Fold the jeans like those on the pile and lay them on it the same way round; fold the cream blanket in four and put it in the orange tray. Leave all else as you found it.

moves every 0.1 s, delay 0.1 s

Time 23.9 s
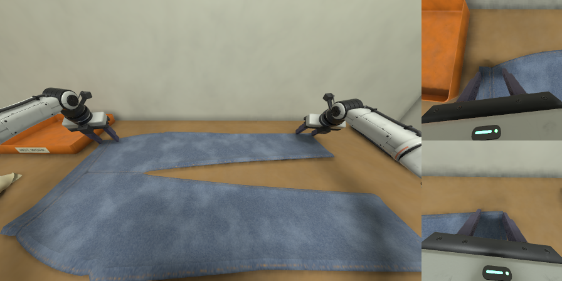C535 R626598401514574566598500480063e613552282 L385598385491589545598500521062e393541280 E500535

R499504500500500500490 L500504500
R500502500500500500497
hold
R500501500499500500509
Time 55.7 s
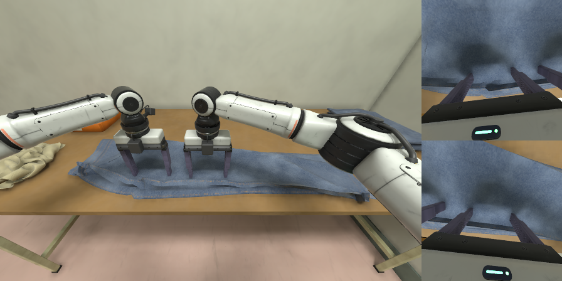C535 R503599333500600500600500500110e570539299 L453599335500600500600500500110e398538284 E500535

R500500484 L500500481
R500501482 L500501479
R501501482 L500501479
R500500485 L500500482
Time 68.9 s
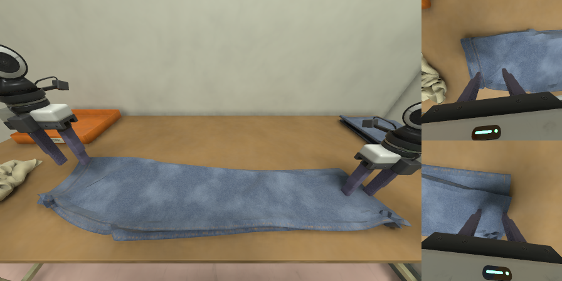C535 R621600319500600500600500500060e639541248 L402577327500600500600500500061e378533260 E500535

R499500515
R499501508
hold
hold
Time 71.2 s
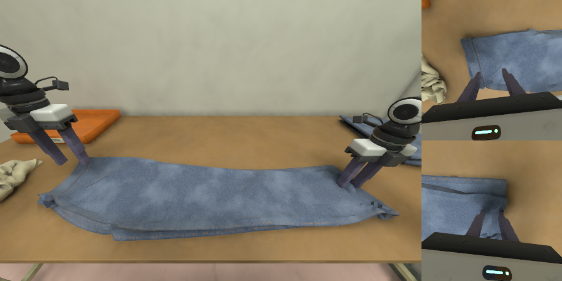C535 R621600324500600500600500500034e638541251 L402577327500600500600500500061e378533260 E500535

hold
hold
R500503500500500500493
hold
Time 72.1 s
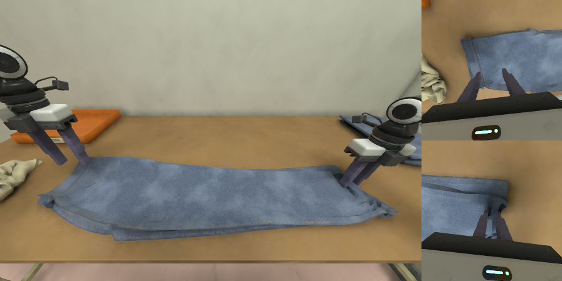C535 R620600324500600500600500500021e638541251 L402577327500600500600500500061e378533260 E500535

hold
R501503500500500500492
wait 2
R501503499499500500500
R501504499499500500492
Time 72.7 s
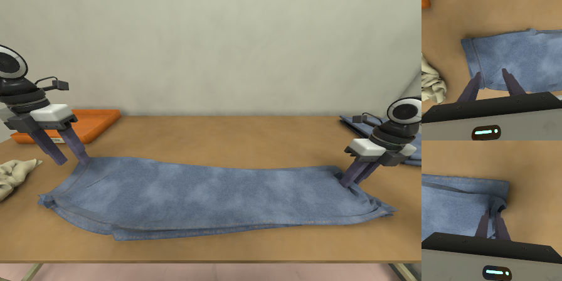C535 R620600324500600500600500500016e638541251 L402577327500600500600500500061e378533260 E500535

hold
hold
hold
R501504500500500500493
hold
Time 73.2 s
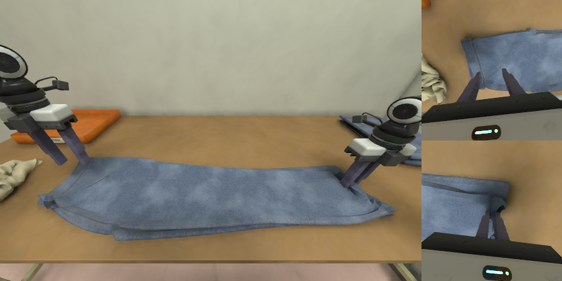C535 R620600324500600501600500500010e638541251 L402577327500600500600500500061e378533260 E500535

R501504499499500500495
R501504499499500500495
R501504500500500499495
hold
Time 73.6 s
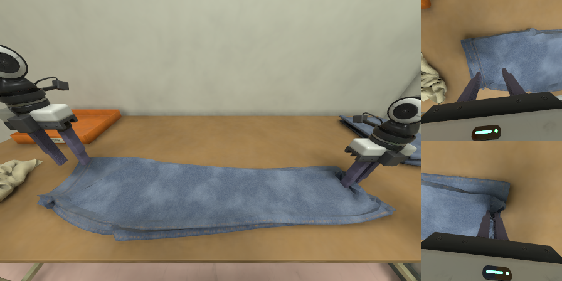C535 R620600324500600501600500500010e638541251 L402577327500600500600500500061e378533260 E500535

R501504499499500500500
hold
hold
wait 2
R500496499
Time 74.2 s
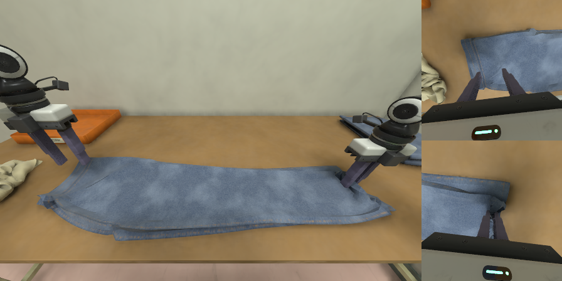C535 R620600324500600500600500500010e638541251 L402577327500600500600500500061e378533260 E500535

R497486498
R493475497
R490468496
R486467497502500501500
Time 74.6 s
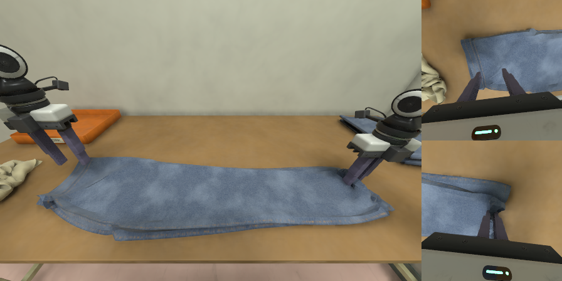C535 R619594323500600500600500500009e637540251 L402577327500600500600500500061e378533260 E500535

R483468497503500502500
R479470496504500503500
R476471497504500503500
R475473497504500503500e499490500
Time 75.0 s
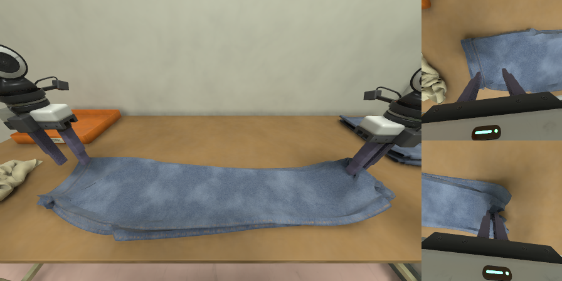C535 R612580322498600505600502500009e637537251 L402577327500600500600500500061e378533260 E500535

R474476497504500502500
R472478497504500501500
R470480497504500501500
R472483498504500501500
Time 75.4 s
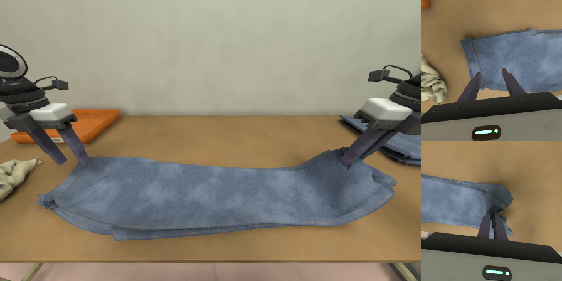C535 R598568320495599512600505500009e636532253 L402577327500600500600500500061e378533260 E500535

R474486498504500500500
R479490498
R484493499502500501500
R492497499
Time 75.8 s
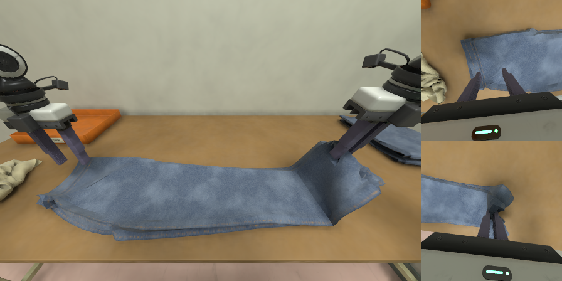C535 R588563319496598517600505500009e634531257 L402577327500600500600500500061e378533260 E500535

R497499500
hold
R500500500
hold
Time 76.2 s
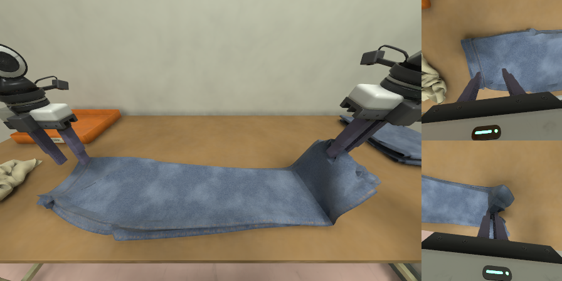C535 R587562319495598518600506500009e634530257 L402577327500600500600500500061e378533260 E500535

hold
hold
hold
hold
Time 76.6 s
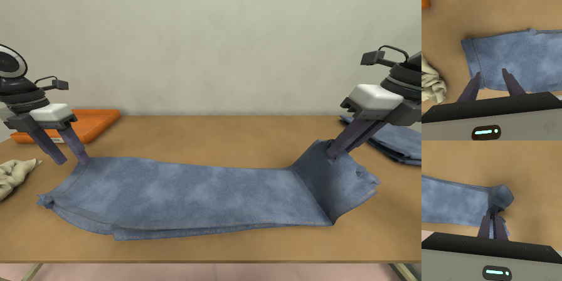C535 R587562319495598518600506500009e634531257 L402577327500600500600500500061e378533260 E500535

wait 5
R492495500500499499500
R483491500500499498500
R474488499501500496500e488485516
R469487499501500496500e486480516
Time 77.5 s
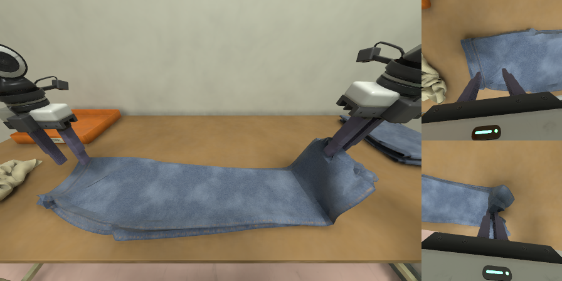C535 R582560319497598518600503500009e631527261 L402577327500600500600500500061e378533260 E500535

R467487499502500497500e483477516
R467491499502500497500e481476515
R467494498501500496500e480476514
R467496499501500496500e477475514
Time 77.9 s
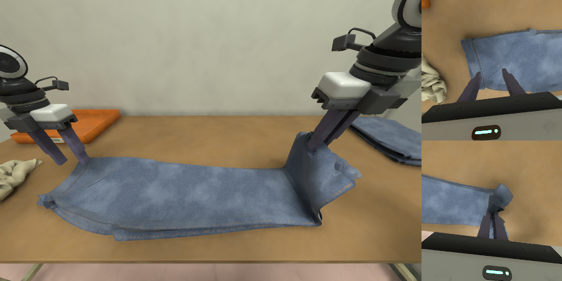C535 R569556319502598520600498500009e625520266 L402577327500600500600500500061e378533260 E500535

R467500499501499494500e474478516
R468504499500499492500e470478517
R468507499500500492500e466477516
R468509499500500492500e464481517
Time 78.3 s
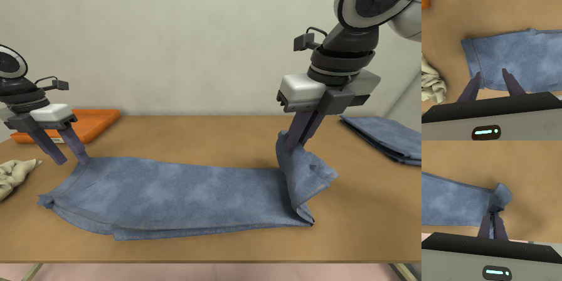C535 R553556318513597521599486500009e609507275 L402577327500600500600500500061e378533260 E500535

R468513498500500492500e461485517
R468515498501500492500e458483514
R469515498501500492500e457486512
R471516498500499492500
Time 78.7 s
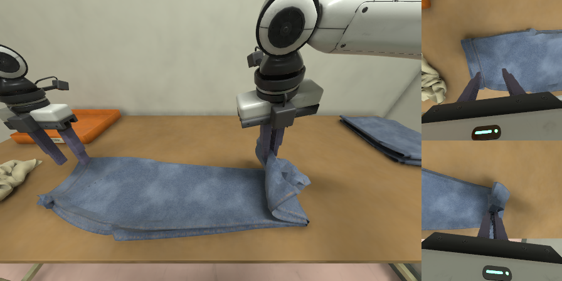C535 R540562317526594521596473500009e591500282 L402577327500600500600500500061e378533260 E500535

R472517499500499492500
R473517499500500492500
R474518499500500493500
R475520499500500494500e458500504
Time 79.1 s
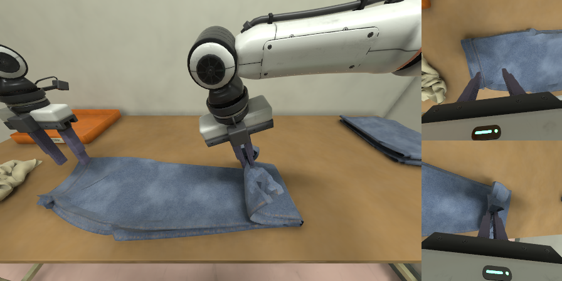C535 R527570317538590520592461500008e573501287 L402577327500600500600500500061e378533260 E500535

R475522499501499494500e457498500
R476523499501499494500e458505501
R477526499500500494500
R478527499500500494500
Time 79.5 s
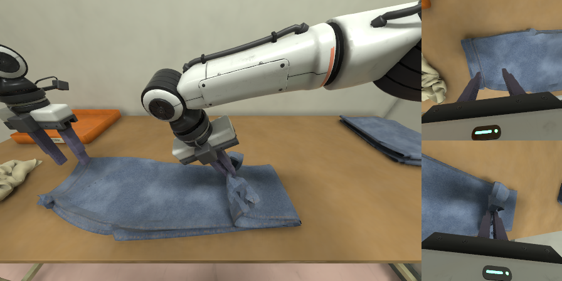C535 R517580316547586521588452500008e554504288 L402577327500600500600500500061e378533260 E500535

R481525499500499494500
R484523499501499495500
R488519499501500496500e478519502
R491514499500500497500e486520504
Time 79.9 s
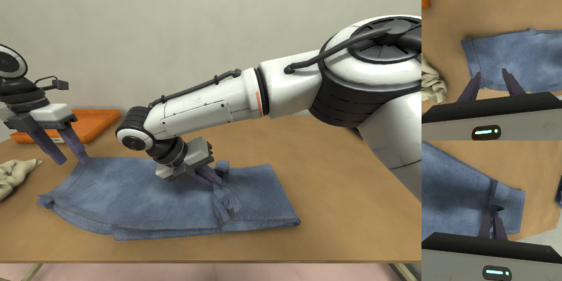C535 R510589316554582521584445500008e544510289 L402577327500600500600500500061e378533260 E500535

R495507500e493512503
R498502500e499503501
Re501501501
hold
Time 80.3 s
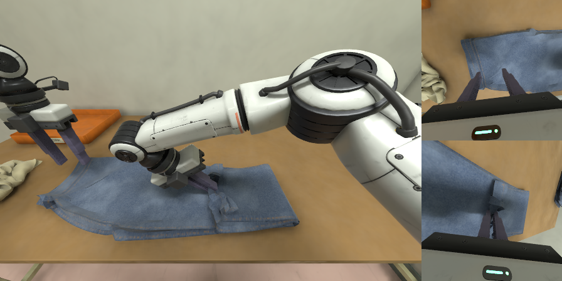C535 R507593316556580521582443500008e540516290 L402577327500600500600500500061e378533260 E500535

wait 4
R500500500500500500509
hold
R499500500500500500511
R498499500
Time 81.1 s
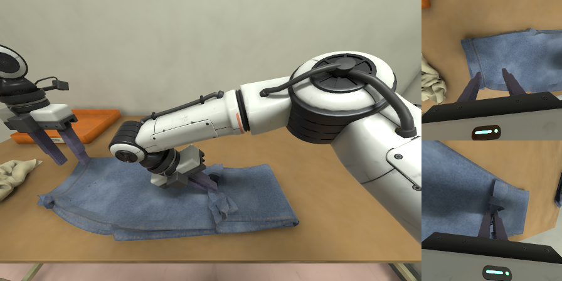C535 R507593316556580521582443500010e540516290 L402577327500600500600500500061e378533260 E500535

R496498500500500500510e498505501
R494498500e498506501
R492498500500500502504e498507502
R487495500499501504500
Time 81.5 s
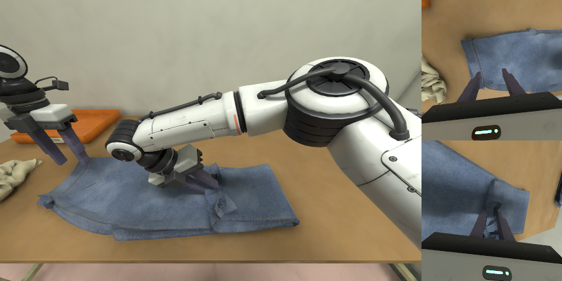C535 R505593316556580521582443500033e539518291 L402577327500600500600500500061e378533260 E500535

R482492500498501507507
R483489500497499510500
R490487500496497511508
R498485500494495511500
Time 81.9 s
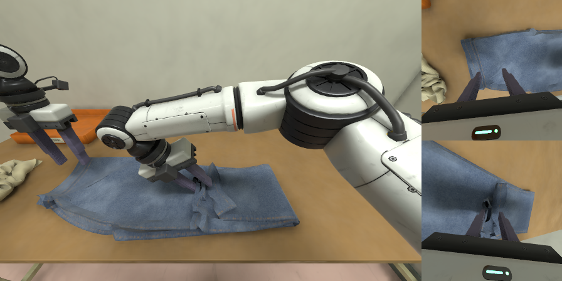C535 R499588316546587518588453503048e542517291 L402577327500600500600500500061e378533260 E500535

R503483500493492511508
R506483500493491511500
R507485499493491511508
R509489499493490510500
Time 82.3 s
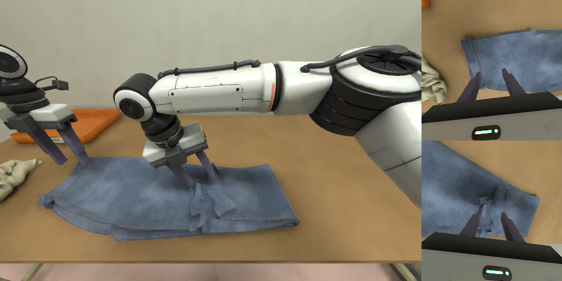C535 R500581316528595513594470517064e557514293 L402577327500600500600500500061e378533260 E500535

R509495500493488508507
R510498500494487506500
R510500500496486504507
R512500500496485503500
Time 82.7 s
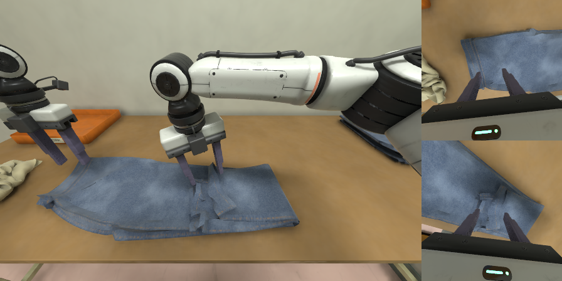C535 R504579315515599508591483537078e569516295 L402577327500600500600500500061e378533260 E500535

R512500500496484503507e522502499
R513500500497484503500
R514500500497485503507
R515500500496485503500
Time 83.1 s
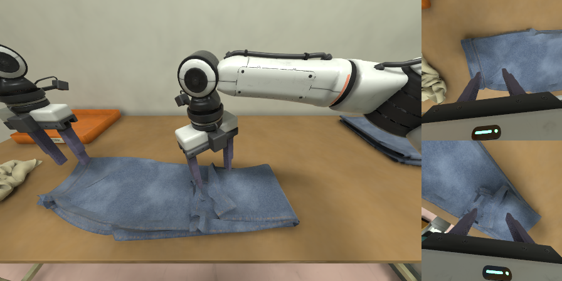C535 R509579315508599506580490559092e578518294 L402577327500600500600500500061e378533260 E500535

R515501500496485503505
R515500499497485503500
R514500499497487503503
R512500499497489502500
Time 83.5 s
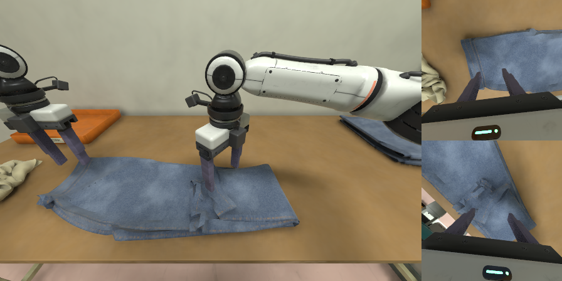C535 R516579315502600503565497576100e587521293 L402577327500600500600500500061e378533260 E500535

R509500500498492501500
R506500500499495501500
hold
hold
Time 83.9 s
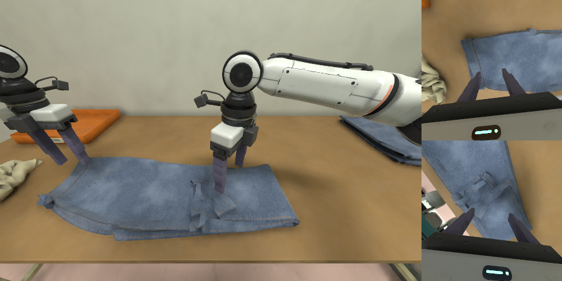C535 R519579315500600500557500582100e590523293 L402577327500600500600500500061e378533260 E500535

R500500500500500500497
R504501501500497500497
R509503502500492500500
R512505503500488500495
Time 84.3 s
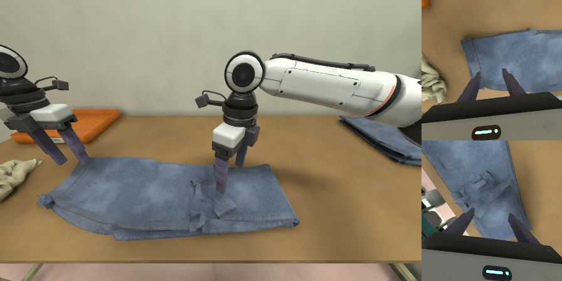C535 R521580315500600500554500584097e592524292 L402577327500600500600500500061e378533260 E500535

R513507503500485500494
R512510503500483500500
R510512503500483500496
R508513502500484499500e507505498
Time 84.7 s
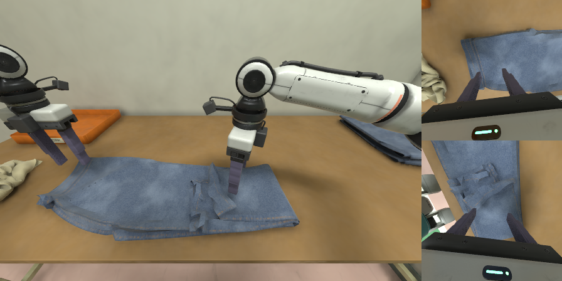C535 R526583317499600500533500594087e596527291 L402577327500600500600500500061e378533260 E500535

R506514502501484499500
R503516503501486500500
R501518502500490500500
R498520502500495500500
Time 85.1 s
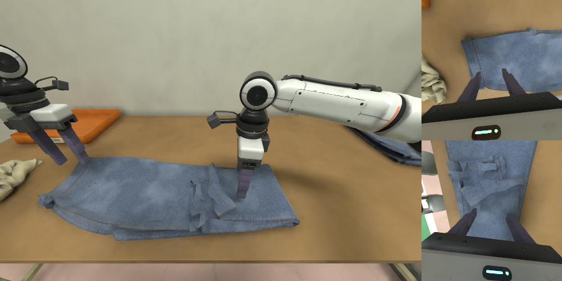C535 R528590318500600500511500599087e598531291 L402577327500600500600500500061e378533260 E500535

R495520501500499500497
R491512501500500500497
R488505500500500500497
R483501500
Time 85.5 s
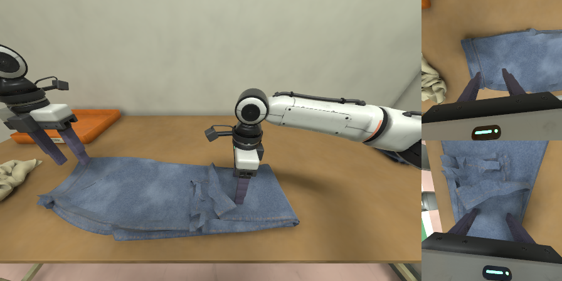C535 R525596318500600500508500600084e595533293 L402577327500600500600500500061e378533260 E500535

R479500501
R475500501
R473501500e476497507
R473501500e476497506
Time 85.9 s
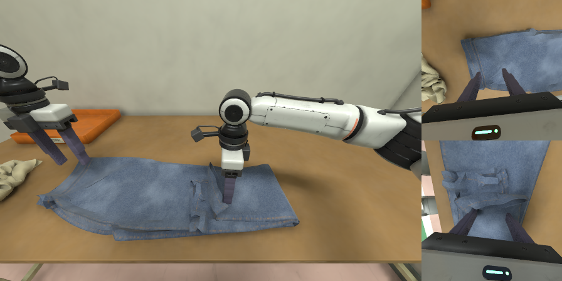C535 R516597318500600500508500600084e585533296 L402577327500600500600500500061e378533260 E500535

R474500500e477499505
R475500500e478499504
R477499500
R478499500
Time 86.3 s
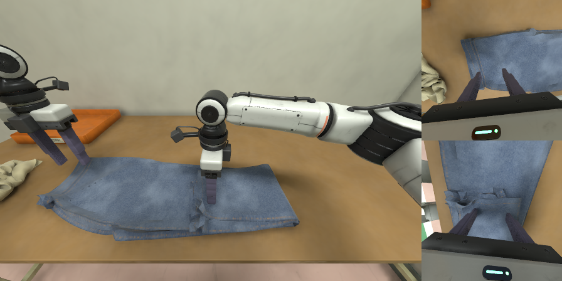C535 R504597318500600500509500600084e575532298 L402577327500600500600500500061e378533260 E500535

R478500500
R477500500
R478500500
R480500500
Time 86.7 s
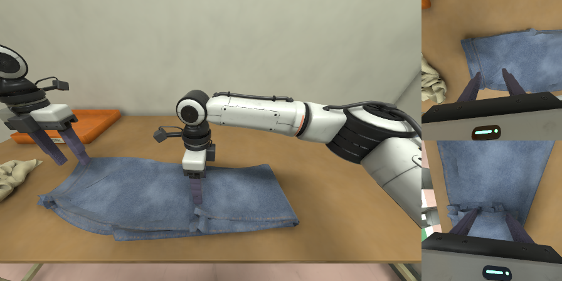C535 R495597318500600500508500600084e566533299 L402577327500600500600500500061e378533260 E500535

R482500500
R486499500
R490499500
R495500500
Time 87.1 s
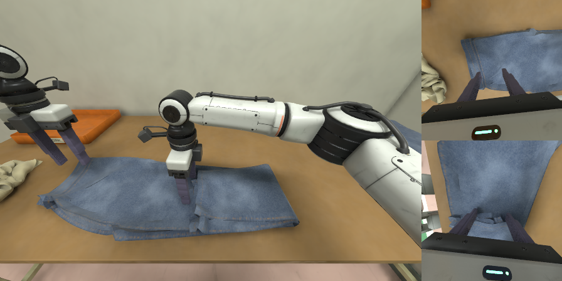C535 R488597318500600500509500600084e559533298 L402577327500600500600500500061e378533260 E500535

hold
hold
hold
hold
hold
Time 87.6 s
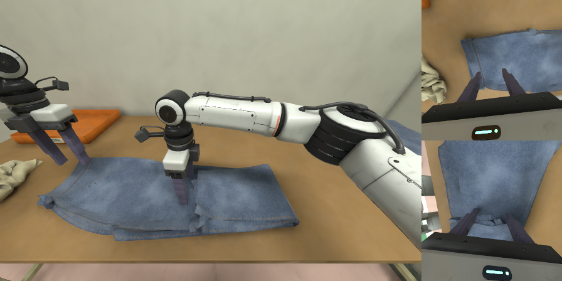C535 R487597318500600500508500600084e559533298 L402577327500600500600500500061e378533260 E500535

R500491500 L498503500
R501481500 L495506501
R502473500e501482497 L493509501
R503471500500501500500e501482497 L492511501
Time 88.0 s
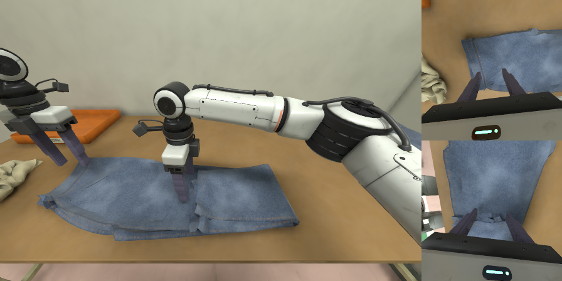C535 R487590318500600500508500600084e559529298 L400579327500600500600500500061e377534259 E500535

R505476501500504500500 L492511501
R507485500500507500500 L493509502
R514491500500511500500 L493508502
R521493500499514500500 L493507501
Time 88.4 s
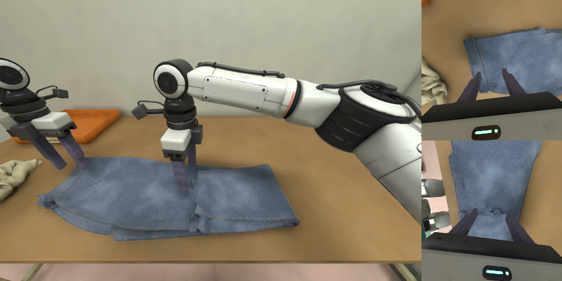C535 R491582318500600501519499598084e563525297 L397583328500600500600500500061e377535258 E500535

R529494501499516500500 L494506501
R535495501500516500500 L494506502
R541495501500515500500e539496495 L494506502
R545495501499515499500e541495492 L494505501
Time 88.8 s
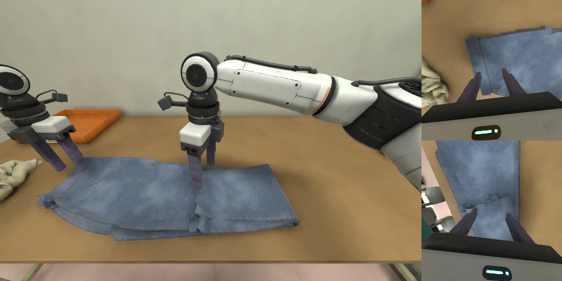C535 R503580319499600501539500592084e573524297 L394586328500600500600500500061e376536258 E500535

R548496501499516499500 L495505501
R550497501500516500500 L495505502
R552497502500515500500 L495506502
R553497502499515499500 L496505501
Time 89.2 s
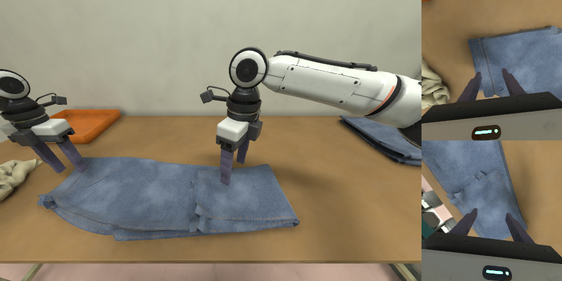C535 R527578319499600501562500579084e596524291 L392588329501600500600499500061e376537257 E500535

R551498501499515499500 L496505501
R549499501499515499500e535501479 L497506501
R546499502500516499500e532501478 L498507500
R543499502500516500500e527501479 L498507500
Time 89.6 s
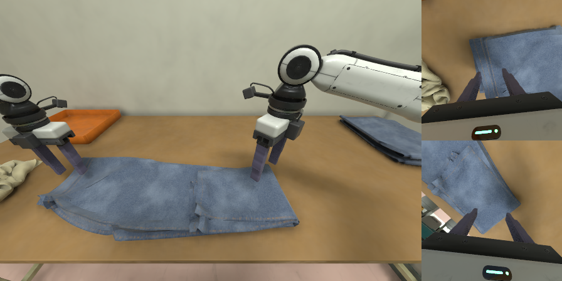C535 R549577320500600501579500562084e612525281 L390591329500600500600500500061e376538257 E500535

R538499501499514500500 L499508500
R533499502499512499500 L499509501
R529500502500510499500 L499510500
R527500502500509499500 L500511500
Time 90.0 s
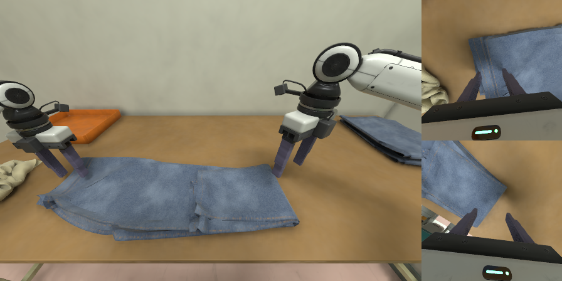C535 R564577321500600500589500546084e621527274 L390595329500600500600500500061e376539256 E500535

R524500502500508500500 L501511500
R520500502500507500500 L500510500
R515500502500506499500 L500508500
R510500501500504499500 L500506500
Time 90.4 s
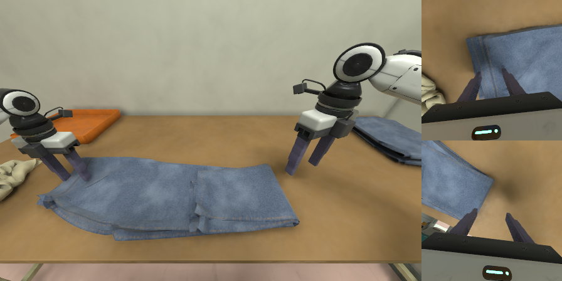C535 R573577321500600500593500536084e625528270 L390599329500600500600500500061e375540256 E500535

hold
R502500500 L500501500500500500497
L500500500500500500496
L500500500500500500509e499496498
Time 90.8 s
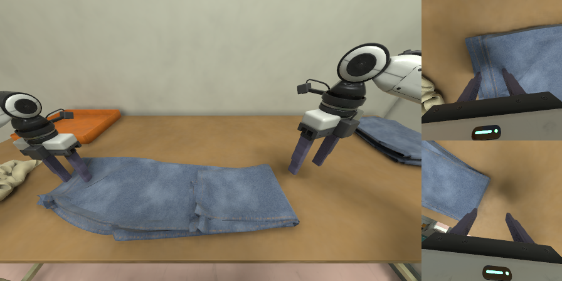C535 R574577321500600500594500535084e625528269 L390600329500600500600500500061e375540256 E500535

Le500495499
L500501500
hold
hold
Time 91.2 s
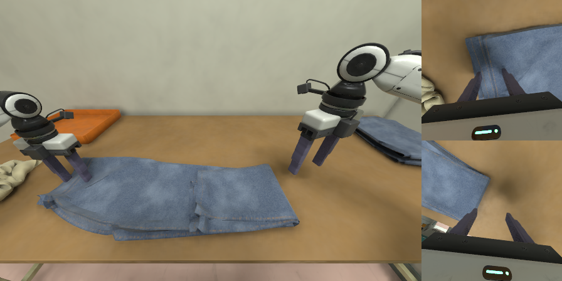C535 R574577322500600500594500535084e625528270 L390600329500600500600500500060e375539256 E500535

hold
hold
L500502500
L500503500
hold
L500502500500500500493
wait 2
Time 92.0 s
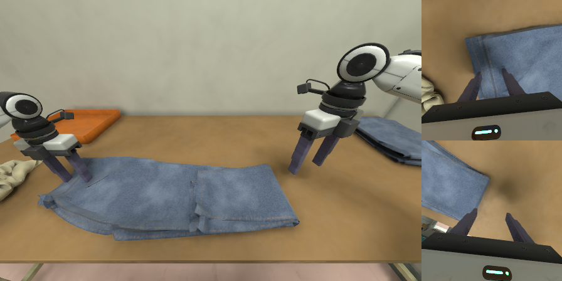C535 R574577322500600500594500535084e625528270 L390600329500600500600500500060e375539256 E500535

L500502500500500500504
L500502500
hold
L500502500500500500492
L501502500
L502502500500500500490
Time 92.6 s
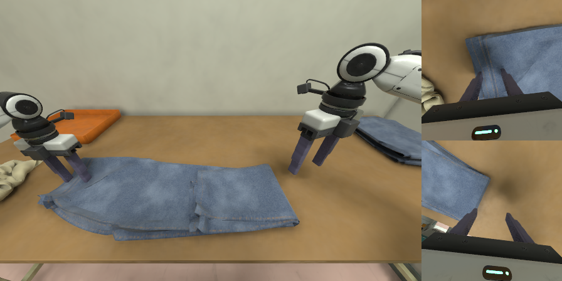C535 R574577322500600500594500535084e625528270 L390600329500600500600500500054e375539256 E500535

L502502500
L503502500
L503502500500500499490
L504502500500500499490
